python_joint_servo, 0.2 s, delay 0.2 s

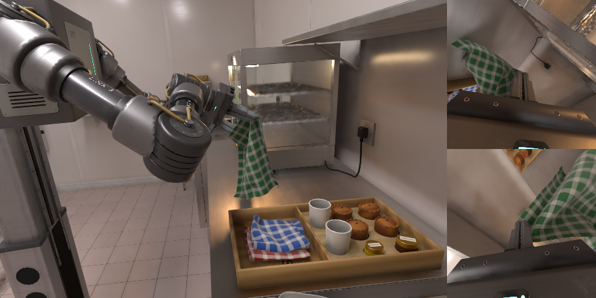R joints 52 24 -68 123 -22 -101 32, 577 -104 303, 90 -7 -43, -34 50 -79, 2. L joints 37 24 -59 118 -9 -79 0, 570 78 218, 80 -18 -58, 60 32 73, 2. Torso joints 944. Base. Camera 363 -861 456, 16 94 -30, 98 -19 -7
right.servo_j([0.912, 0.418, -1.182, 2.149, -0.380, -1.761, 0.553])
right.gripper.move(0.002)
left.servo_j([0.638, 0.426, -1.029, 2.061, -0.152, -1.383, -0.007])
left.gripper.move(0.002)
torso.move(0.944)
base.move(0.000, 0.000, 0.000)

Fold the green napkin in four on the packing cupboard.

right.servo_j([0.892, 0.437, -1.153, 2.174, -0.417, -1.783, 0.300])
left.servo_j([0.525, 0.239, -0.659, 2.087, -0.363, -1.523, -0.407])
left.gripper.move(0.000)
